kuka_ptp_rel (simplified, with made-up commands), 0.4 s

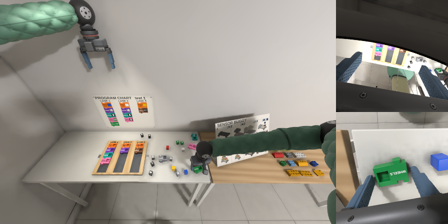R joints 74 52 -114 129 -123 69 73, 487 -193 21, 0 0 -100, -22 98 0, 70. L joints 120 55 -104 100 109 -98 44, 756 351 575, 0 0 -100, 0 -100 0, 110. Torso joints 750. Camera 149 1 760, 78 0 -63, 0 -100 0

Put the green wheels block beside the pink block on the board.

R: PTP_REL {A1 -0.28, A2 0.12, A3 0.09, A4 -0.20, A5 -0.04, A6 -0.55, A7 -0.27}
R: GRIP(30.0)
